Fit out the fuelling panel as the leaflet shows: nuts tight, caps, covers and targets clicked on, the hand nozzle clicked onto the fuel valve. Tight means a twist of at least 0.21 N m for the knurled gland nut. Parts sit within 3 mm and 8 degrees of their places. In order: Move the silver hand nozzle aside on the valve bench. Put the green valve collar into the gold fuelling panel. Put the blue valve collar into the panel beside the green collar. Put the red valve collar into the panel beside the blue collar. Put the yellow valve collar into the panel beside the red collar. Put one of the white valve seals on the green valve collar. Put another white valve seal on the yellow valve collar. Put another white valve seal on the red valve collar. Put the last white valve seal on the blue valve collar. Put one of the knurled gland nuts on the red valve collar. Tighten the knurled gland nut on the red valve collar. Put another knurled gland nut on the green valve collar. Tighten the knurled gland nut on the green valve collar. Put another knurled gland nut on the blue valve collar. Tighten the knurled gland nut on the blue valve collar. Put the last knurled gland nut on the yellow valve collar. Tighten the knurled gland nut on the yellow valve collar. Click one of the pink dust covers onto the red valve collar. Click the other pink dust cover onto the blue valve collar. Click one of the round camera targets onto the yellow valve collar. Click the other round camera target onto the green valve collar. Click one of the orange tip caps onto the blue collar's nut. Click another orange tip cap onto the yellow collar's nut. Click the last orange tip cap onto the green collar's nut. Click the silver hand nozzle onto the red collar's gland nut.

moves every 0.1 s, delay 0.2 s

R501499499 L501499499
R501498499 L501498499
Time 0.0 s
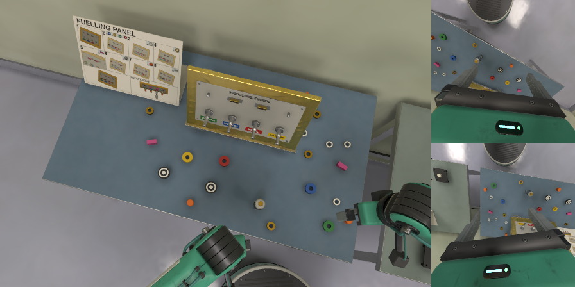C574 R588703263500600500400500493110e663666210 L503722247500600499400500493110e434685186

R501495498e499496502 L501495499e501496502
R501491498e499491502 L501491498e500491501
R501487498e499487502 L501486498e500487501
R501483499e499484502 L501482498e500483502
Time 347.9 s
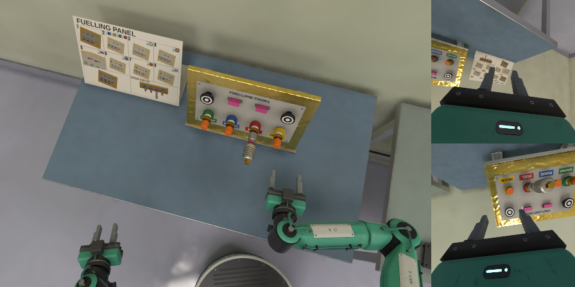C574 R561759299518544588402499520070e643757245 L417766260493564576400500491038e375694145

R521480493508504499500e514491497
R511488496505502499500
R504495498
hold
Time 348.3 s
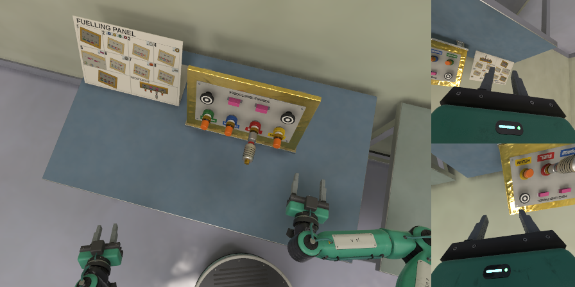C574 R573750295523533591403498526070e651753243 L417766260493564576400500491038e375694145

hold
hold
hold
hold
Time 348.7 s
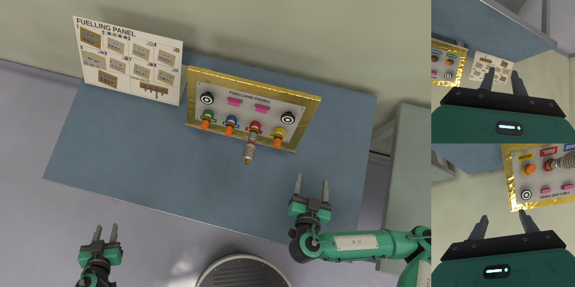C574 R573750295524532592403498526070e651753243 L417766260493564576400500491038e375694145

hold
hold
hold
hold
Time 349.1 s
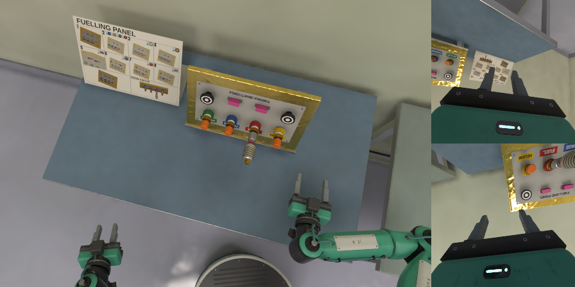C574 R573750295524532592403498526070e651753243 L417766260493564576400500491038e375694145

hold
hold
hold
hold
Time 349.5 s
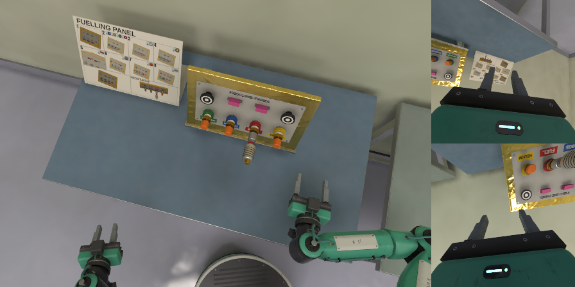C574 R573750295524532592403498526070e651753243 L417766260493564576400500491038e375694145

done
